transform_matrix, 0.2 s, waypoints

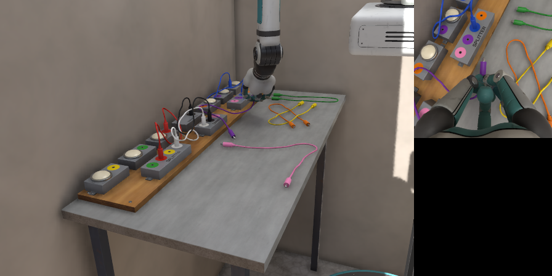R 504 -185 72, 36 -58 -73, -74 30 -60, 19, tips 0 23 112, -6 5 129, 1 7 144, 16 -17 83, -8 -1 145. Base. Camera 78 1074 473, 41 -83 -38, -91 -42 -5
matrix: -0.566 -0.740 0.363 0.504 -0.761 0.300 -0.575 -0.185 0.317 -0.602 -0.733 0.072; gripper: 0.019; thumb: 0.000 0.023 0.112; index: -0.006 0.005 0.129; middle: 0.001 0.007 0.144; ring: 0.016 -0.017 0.083; little: -0.008 -0.001 0.145
base: 0.000 0.000 0.000

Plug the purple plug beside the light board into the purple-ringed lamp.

matrix: -0.435 -0.811 0.393 0.486 -0.806 0.156 -0.571 -0.175 0.401 -0.564 -0.721 0.029; gripper: 0.022; thumb: 0.000 0.027 0.105; index: -0.016 0.005 0.118; middle: -0.009 -0.001 0.136; ring: 0.012 -0.017 0.093; little: 0.003 0.006 0.137
